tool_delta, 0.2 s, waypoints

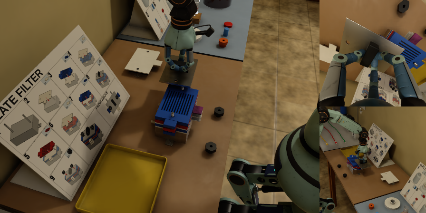R 63 553 713, 0 100 2, -31 2 -95, 15, tips 0 -28 147, 12 6 143, -2 6 145. Camera 707, 0 72 69, 100 0 0

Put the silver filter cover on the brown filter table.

R487449500502500501485t500523489i498489496m504481491
